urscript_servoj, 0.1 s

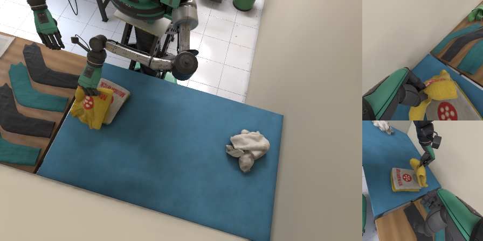R joints 70 92 -60 138 93 -55 2, 370 -213 214, 0 0 -100, 71 70 0, 46, tips 15 16 124, 21 77 125, 4 77 125, -13 77 122, -28 79 109. L joints 78 33 -75 114 38 -89 73, 505 27 183, 8 0 -100, -100 2 -8, 0, tips 13 -37 125, 20 -52 126, 3 -51 126, -13 -47 122, -28 -49 109. Torso joints 267. Base. Camera 774 500 1031, -35 -7 -93, -43 90 9
servoj([1.2247, 1.6084, -1.0460, 2.4108, 1.6211, -0.9624, 0.0374]) # right
rq_move(134) # right
set_thumb([0.015, 0.016, 0.124]) # right
set_index([0.021, 0.077, 0.125]) # right
set_middle([0.004, 0.077, 0.125]) # right
set_ring([-0.013, 0.077, 0.122]) # right
set_little([-0.028, 0.079, 0.109]) # right
servoj([1.3679, 0.5731, -1.3134, 1.9854, 0.6715, -1.5570, 1.2765]) # left
rq_move(255) # left
set_thumb([0.013, -0.037, 0.125]) # left
set_index([0.020, -0.052, 0.126]) # left
set_middle([0.003, -0.051, 0.126]) # left
set_ring([-0.013, -0.047, 0.122]) # left
set_little([-0.028, -0.049, 0.109]) # left
set_torso([0.267])
set_base([0.000, 0.000, 0.0000])

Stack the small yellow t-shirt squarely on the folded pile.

rq_move(133) # right
set_little([-0.027, 0.079, 0.109]) # right
servoj([1.3597, 0.5800, -1.3155, 2.0044, 0.6631, -1.5600, 1.2886]) # left
set_thumb([0.019, -0.071, 0.109]) # left
set_index([0.019, -0.031, 0.117]) # left
set_middle([0.005, -0.042, 0.121]) # left
set_ring([-0.012, -0.047, 0.122]) # left
set_base([0.000, 0.000, 0.0001])
